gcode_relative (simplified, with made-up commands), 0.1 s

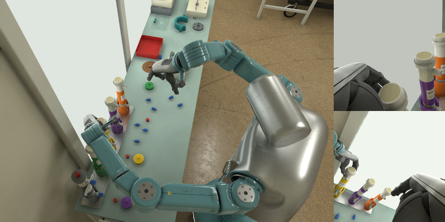R 494 57 501, 0 0 -100, 100 0 0, 72, tips 15 -12 123, 16 105 124, 6 44 74. L 701 223 256, -3 -40 -91, -99 13 -2, 30, tips 15 -23 123, 22 -70 124, 3 -66 125. Base. Camera 174 581 1254, 27 -48 -83, -85 -53 3

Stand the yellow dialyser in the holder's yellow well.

T2 G91 G1 X-0.5 Y0.2 Z-1.0 A0.0 B0.0 C0.0 S15.5
